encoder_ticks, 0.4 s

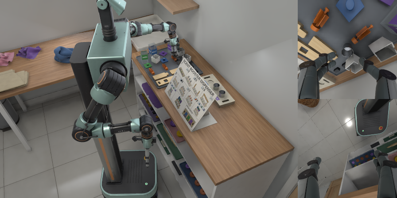R joints -40 8 135 0 -95 -80, 205 -278 92, 1 -11 -99, 9 99 -11, 126, tips 0 -75 146, 12 74 147, -12 74 147. L joints 7 57 56 71 -69 -144, 430 652 110, 24 -11 -96, 36 93 -2, 56, tips 0 37 145, 12 -36 146, -12 -36 147. Torso joints 881. Base. Camera 279 -1066 1315, -4 71 -71, 100 1 -6
1591,2140,3585,2046,968,1140,126,0,-75,146,12,74,147,-12,74,147,2123,2695,2680,2861,1262,409,56,0,37,145,12,-36,146,-12,-36,147,881,0,0,2048

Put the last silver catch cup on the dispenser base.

1591,2140,3585,2046,968,1140,126,0,-75,146,12,74,147,-12,74,147,2166,2657,2621,2822,1269,372,57,0,38,145,12,-36,146,-12,-36,147,881,0,0,2048
